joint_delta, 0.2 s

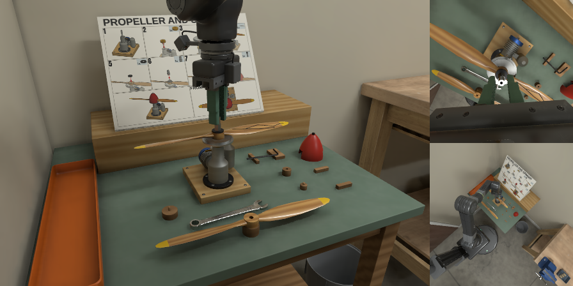R joints -27 44 75 0 61 167, 584 194 175, 0 0 -100, 64 -77 0, 21. Torso joints 494. Base. Camera 17 411 396, 85 -32 -42, -35 -94 -1

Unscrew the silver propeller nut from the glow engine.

R500500499500502500479 B500500500
